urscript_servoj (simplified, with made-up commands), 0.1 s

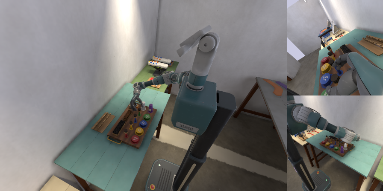R joints 45 48 -72 57 143 -88 -46, 412 -193 922, -78 49 -40, 53 85 1, 54, tips 15 13 124, 24 81 125, 6 81 125, -10 42 60, -22 40 54. Torso joints 819. Base. Camera 84 564 1754, 28 -71 -64, -92 -39 3
servoj([0.7839, 0.8300, -1.2611, 1.0019, 2.4935, -1.5423, -0.8018])
rq_move(112)
set_thumb([0.015, 0.013, 0.124])
set_index([0.024, 0.081, 0.125])
set_middle([0.006, 0.081, 0.125])
set_ring([-0.010, 0.042, 0.060])
set_little([-0.022, 0.040, 0.054])
set_torso([0.819])
set_base([0.000, 0.000, 0.0000])

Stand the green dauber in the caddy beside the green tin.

servoj([0.8081, 0.9010, -1.2333, 1.1319, 2.4980, -1.5317, -0.7160])
rq_move(97)
set_thumb([0.015, 0.010, 0.124])
set_index([0.024, 0.084, 0.125])
set_middle([0.006, 0.085, 0.125])
set_ring([-0.010, 0.041, 0.065])
set_little([-0.022, 0.040, 0.057])
set_base([0.000, 0.000, -0.0002])
